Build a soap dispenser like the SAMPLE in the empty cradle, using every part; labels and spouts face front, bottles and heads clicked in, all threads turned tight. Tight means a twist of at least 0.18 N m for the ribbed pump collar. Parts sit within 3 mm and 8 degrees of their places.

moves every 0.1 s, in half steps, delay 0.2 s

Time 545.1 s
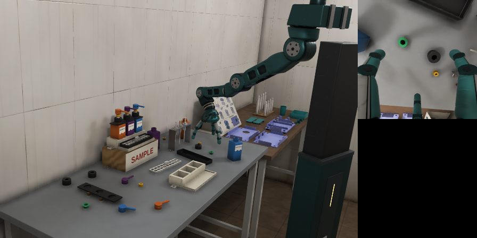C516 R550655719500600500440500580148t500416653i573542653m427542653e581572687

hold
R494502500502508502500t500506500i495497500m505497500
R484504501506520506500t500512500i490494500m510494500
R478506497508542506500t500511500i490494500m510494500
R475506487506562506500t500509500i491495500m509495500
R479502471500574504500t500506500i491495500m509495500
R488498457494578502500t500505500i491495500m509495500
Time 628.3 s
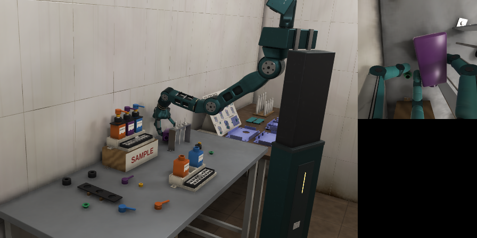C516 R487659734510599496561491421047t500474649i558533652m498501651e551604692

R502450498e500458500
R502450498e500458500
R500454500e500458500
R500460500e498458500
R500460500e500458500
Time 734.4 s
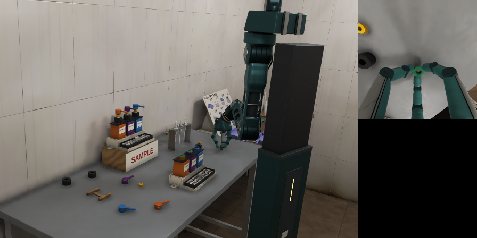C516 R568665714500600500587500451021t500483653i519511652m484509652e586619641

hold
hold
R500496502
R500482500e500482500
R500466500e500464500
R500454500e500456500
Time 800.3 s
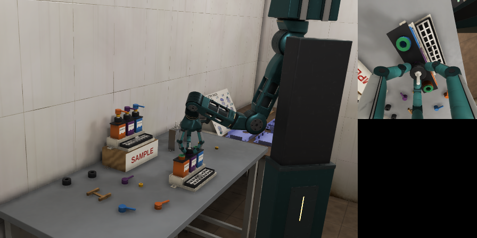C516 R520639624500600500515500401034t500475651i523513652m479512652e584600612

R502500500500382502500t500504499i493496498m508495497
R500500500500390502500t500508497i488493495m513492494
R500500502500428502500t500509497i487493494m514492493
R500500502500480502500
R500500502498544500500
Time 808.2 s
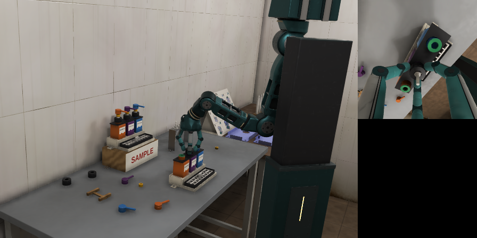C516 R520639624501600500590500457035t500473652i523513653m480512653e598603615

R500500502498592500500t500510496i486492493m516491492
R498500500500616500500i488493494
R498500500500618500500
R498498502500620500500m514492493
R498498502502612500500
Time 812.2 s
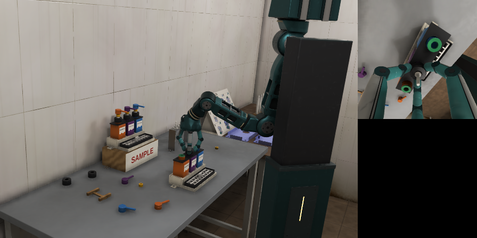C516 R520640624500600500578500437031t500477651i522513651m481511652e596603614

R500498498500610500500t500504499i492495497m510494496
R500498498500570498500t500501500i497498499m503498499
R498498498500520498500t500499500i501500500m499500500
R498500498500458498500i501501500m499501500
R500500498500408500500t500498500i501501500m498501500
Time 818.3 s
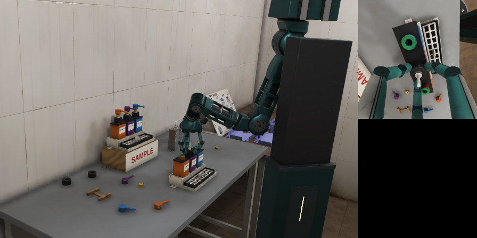C516 R520640624500600500523500403031t500477650i523513651m480511652e587601612

R498498498500514500500t500499500i501500500m499500500
R498498498498458500500t500498500i501501500m498501500
R500500498498408500500
R502500498500386500500
R502500500500380502500t500496502i501501501m502499501
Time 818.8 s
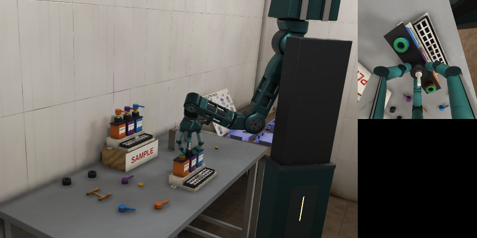C516 R519640624500600500506500400034t500476651i524514652m480512652e584600612

R502500502500380502500m503498501
R500500502500390502500
R500500502500430502500t500501499i497499499m503498498
R502500502500480502500t500507497i491495496m509495495
R504500502500534500500t500512496i485491494m516491492
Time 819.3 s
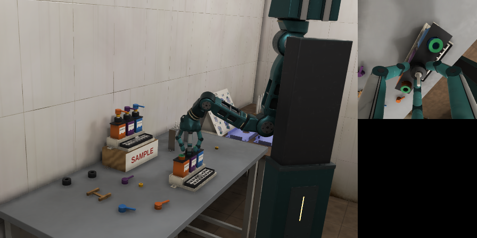C516 R519640624501600500590500457038t500472653i526515653m479512653e597603615

R502500502498570500500t500512496i484491493m517490491
R500500500498586500500t500508497
R500498500500590500500m517490491
R500498500500590500500
R500498498500584500500
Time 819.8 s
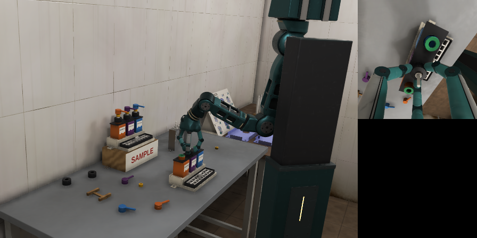C516 R520640624500600499573500431030t500479650i522513651m480511652e595603614

R500498498500554498500t500505498i487493494m515491492
Rt500507497i486492493m517491491
R500498498500502500500
hold
R498498498500506500500i486492494
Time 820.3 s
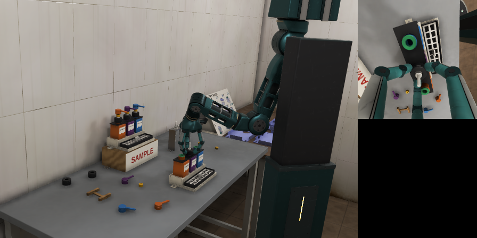C516 R520640625500600500524500403030t500478650i522513651m480511652e587601613

R498498498500536500500
R498498498500562500500t500505498i489494496m513493494
R498498498500550500500t500502499i496498498m504498498
R498498498500514500500t500499500i500500499m499500500
R500500500498458500500i501500500m498501501
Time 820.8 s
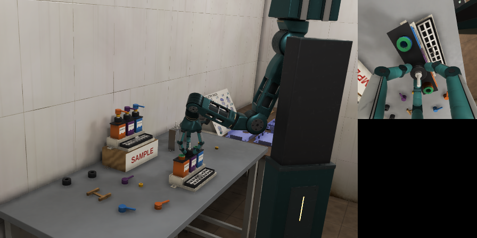C516 R520640625500600500502500400030t500478650i523513651m481511652e584600612

R502500500498410498500t500499500m497502501
R502500500500388500500m498501500
R502500500500382502500t500496502i502501501m503498500
R502500500500382502500m505497500
R500500502500390502500t500498501i500500501m501499499
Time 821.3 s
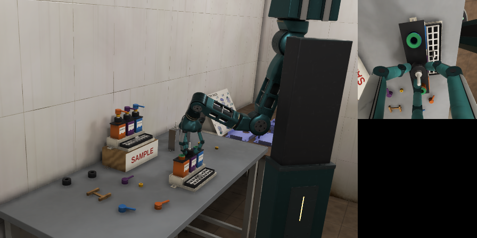C516 R519640624501600499547499412035t500476651i525514652m479512653e590602613

R500500502500430502500t500505498i493496497m507496496
R502500504500480502500t500510496i486492494m513493493
R504500502500532500500t500512495i483490492m517490491
R502500502500570500500t500508497
R500500502500588500500t500505498i488493495m514492493
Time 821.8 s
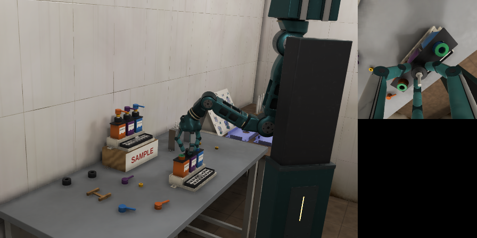C516 R519640624500600500594500466032t500477651i524514652m480512652e599603615

R500500502500592500500t500506498i487493495m515491493
R500500500500592500500t500507497i487493494m516491492
R498500502500586500500
R498498500500556498500
Rm513492493
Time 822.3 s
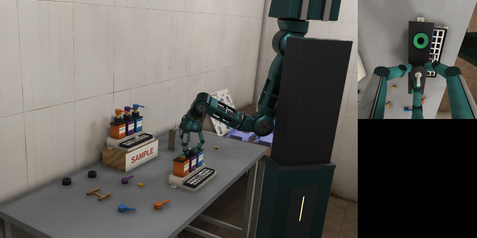C516 R520640624499600500547500412030t500478651i522513651m481511652e591602613

hold
R502500502500502500500
hold
hold
R500500502500536500500t500511495i484489492m515491492
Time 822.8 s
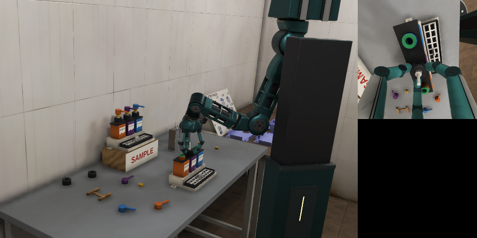C516 R519640624500600500525500403030t500477651i523513651m482510651e587601612

R500500502500566500500t500514494i481487490m518489490
R500498500500552500500i480487490m518488490
Ri480487490m519488490
Rt500513494i480486490
Ri480486489m518488489
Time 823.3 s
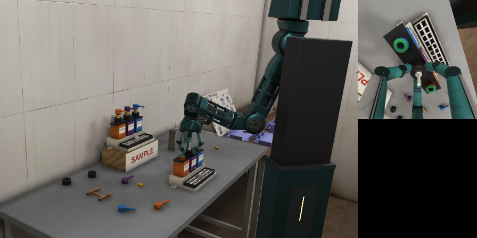C516 R520640625500600500495500400030t500478650i523513651m482511651e582600612

Rt500510495i485489492m514491492
Rt500504499i495496498m505497498
Rt500499500i501500500m499500500
Rm499501500
Rt500499500i501501500m498501500
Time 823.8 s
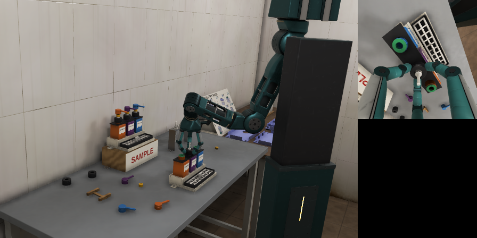C516 R519640624500600500494500400031t500477651i524514652m482510652e582600612

Rt500498500i501501500m498501500
Rt500497500i503501500m497502500
hold
Rt500497500m494503500
Rt500497500i499500500
Rt500497501i499500500
hold
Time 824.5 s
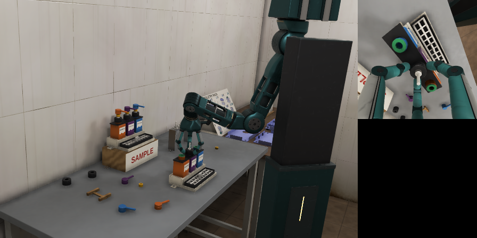C516 R519640624500600500493500400040t500472651i527516652m477513652e582599612

Rm499501501
Ri500500501
Rt500499500
hold
hold
R502502500
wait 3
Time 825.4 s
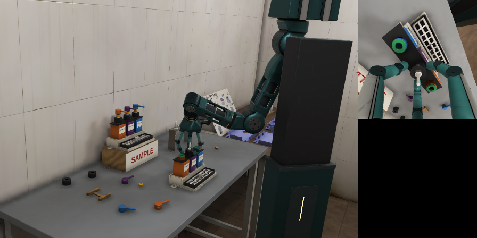C516 R520640624500600500493500400046t500468652i527515653m473516653e582599612

R496482502
R492462506502498504500
R489444523504496508500
R494438546506496508500t500502501i497498500m503498500
R522456575504504504500t500508501i492495500m508495500
R553480599500514498500t500512500i490494500m511494500
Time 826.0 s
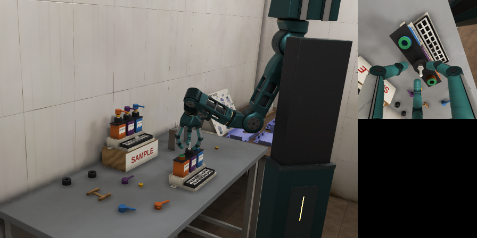C516 R518633626497600501495501400046t500468652i527515653m473516653e581599612

R571496610496522494500t500504498i495497498m505497498
R577500612496524492500t500513495i483490492m517490492
R573500612496524494500t500504500i497498500m502499500
R565500613498520496500t500510497i488493495m512493495
R548500616500516498500t500496503i505503504m495503504
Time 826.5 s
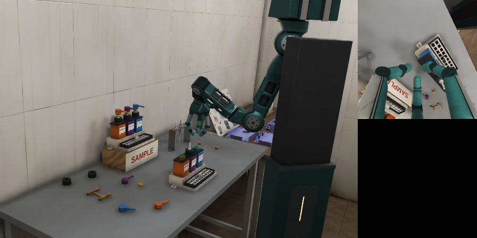C516 R531627652498600501482500402022t500479651i516509651m484509651e585600620

R528500616t500502499i498499499m502499499
R490498614502498500500t500496502i507504503m493504503
R454498614502488500500t500499501
R431498611502482500500
R423498610502480500500t500499501i502501501m498501501
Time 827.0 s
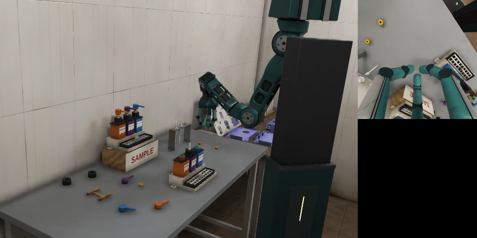C516 R541627682499600499472499404012t500484651i512507650m488507650e584598632

R419496608502478500500
R421496606502476502500
R427502599504478502500
R434508589504480502500
R451514562502486502500
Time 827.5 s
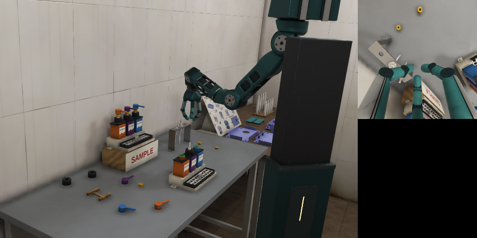C516 R522626711501600498490499401020t500482653i516509652m484509652e568583652

R470516533502492502500
R485514511
hold
hold
hold
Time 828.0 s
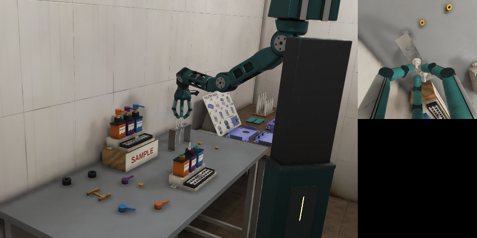C516 R512630726501600499501499400020t500482653i516509652m484509652e559569662

hold
hold
R498500500
R498500502
hold
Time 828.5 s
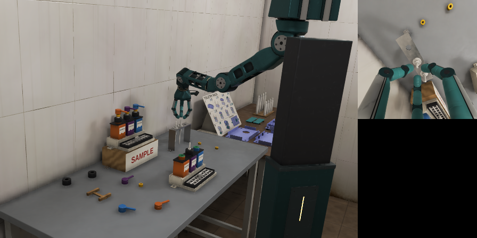C516 R512630726500600500501500400020t500482653i516509652m484509652e559569662

hold
hold
R500502500500512500500
R502506498500520500500
R500522498500516500500
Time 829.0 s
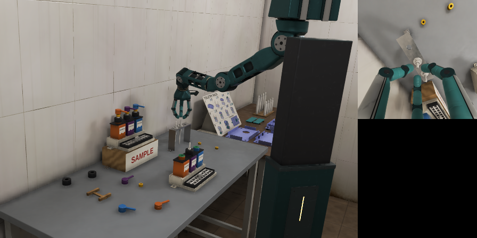C516 R511630726500600500501500400020t500482653i516509652m484509652e559568663

R500536500
R500538500
R500530500
R500516500
hold
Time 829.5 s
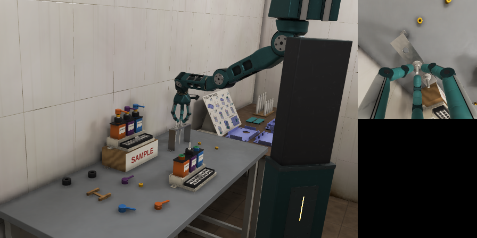C516 R511636726500600500490500400020t500482653i516509652m484509652e557565664

hold
Rt500503500i498499500m502499500
Rt500505500i496498500m504498500
Rt500505500
Rt500505500i496498500m504498500
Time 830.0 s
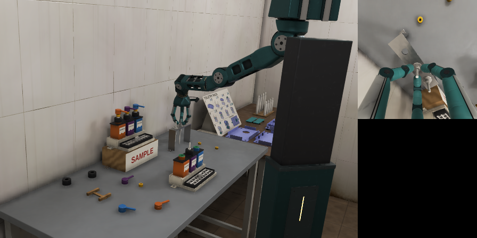C516 R511638726500600500490500400018t500483653i515509652m485509652e556564664

Rt500505500i496498500m504498500
Rt500505500i496498500m504498500
Rt500505500i496498500m504498500
Rt500505500i496498500m504498500
Rt500501499i499499499m501499499
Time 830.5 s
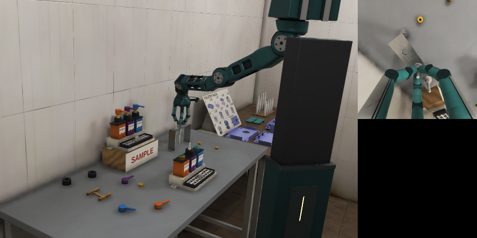C516 R511638726500600500490500400005t500491653i510506652m490506652e556564664

Rt500503497i496497497m504497497
hold
hold
Rt500503499
hold
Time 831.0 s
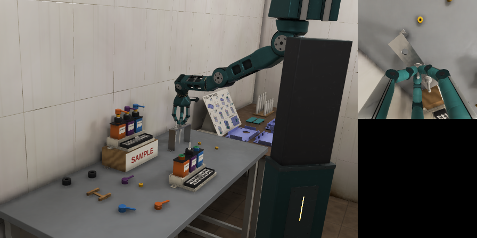C516 R511638726500600500490500400002t500492652i509505652m491505652e556564664

hold
hold
hold
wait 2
R502482500
R502462500
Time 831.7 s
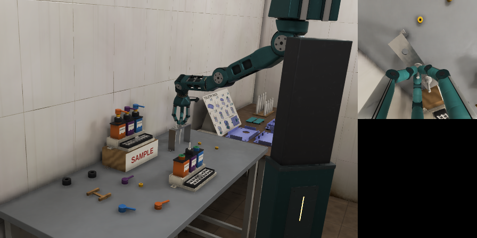C516 R511638726500600500490500400002t500492652i509505652m491505652e556564664

R502436500
R500414500
R500400500
R500396500
R500394500
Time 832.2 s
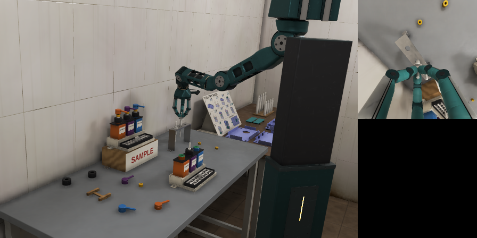C516 R512625726500600500490500400002t500492652i509505652m491505652e558567663

R500394494
R505408474498494500500
R511428446500488500500
R518462413500480498500
R524486387498474498500
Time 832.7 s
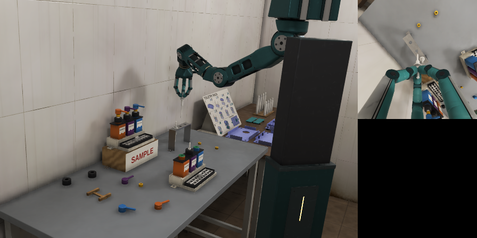C516 R512598724499600500492500400002t500492652i509505652m491505652e556564664

R526500373498470498500
R526502369498468500500
R526504369498466498500
R524504373498462498500
R518504379502460502500
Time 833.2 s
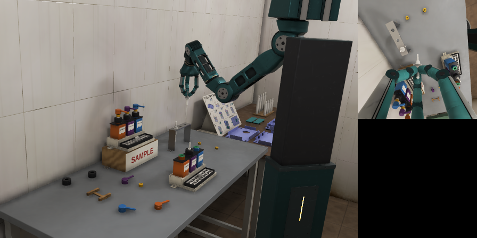C516 R518592695499600501515501401002t500492652i509505652m491505652e560580649

R512504384506458504500
R514516383504456502500
R518532379500456500500
R526546379496458496500
R531552389494462494500
